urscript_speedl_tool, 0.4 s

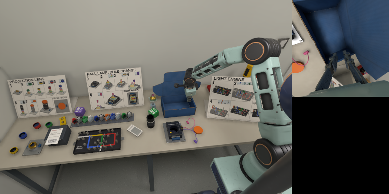R 259 773 808, 14 93 34, -7 -34 94, 23. Base. Camera 896, -4 68 73, 100 5 0

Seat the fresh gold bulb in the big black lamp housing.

speedl(in_tool([-0.005, 0.001, 0.071, 0.00, 0.00, 0.00]), a=5)
rq_move(212)
set_base([0.000, 0.000, 0.000])
